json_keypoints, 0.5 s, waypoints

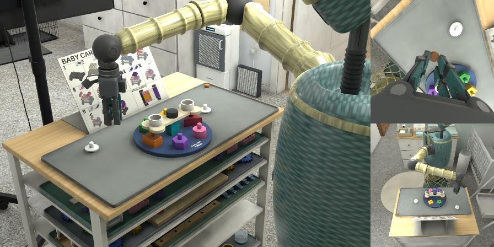R 761 -83 171, 1 1 -100, 37 -93 0, 20. Base. Camera -17 1059 871, 37 -80 -47, -91 -41 -2
{"arm": {"points": [760.0, -84.0, 290.8, 753.2, -64.5, 170.9, 768.2, -102.0, 170.7]}, "base": [0.0, 0.0, 0.000]}

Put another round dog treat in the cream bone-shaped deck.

{"arm": {"points": [696.7, -186.9, 287.3, 689.6, -168.8, 167.4, 703.5, -203.8, 167.2]}, "base": [0.0, -0.2, 0.000]}
